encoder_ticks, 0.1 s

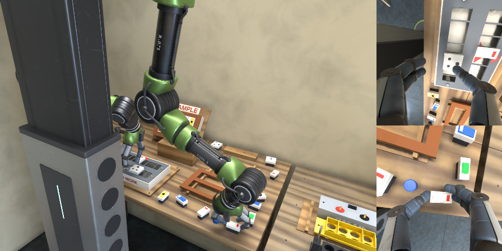R joints 95 -20 89 7 -104 -31, 140 -386 31, 43 -7 -90, 26 -95 19, 32, tips 0 -24 144, 12 18 144, -12 31 147. L joints -77 -28 110 -32 -78 -98, 160 47 100, -15 3 -99, 99 1 -15, 52, tips 0 35 145, 12 -34 146, -12 -34 146. Torso joints 825. Base. Camera -527 -574 676, 80 44 -41, 49 -87 3
3126,1826,3061,2125,862,1694,32,0,-24,144,12,18,144,-12,31,147,1177,1725,3299,1687,1164,935,52,0,35,145,12,-34,146,-12,-34,146,825,0,0,2048

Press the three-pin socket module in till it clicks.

3128,1826,3061,2124,862,1693,16,0,-13,140,12,15,144,-12,13,143,1192,1717,3284,1713,1205,941,52,0,36,145,12,-34,146,-12,-34,146,825,0,0,2048
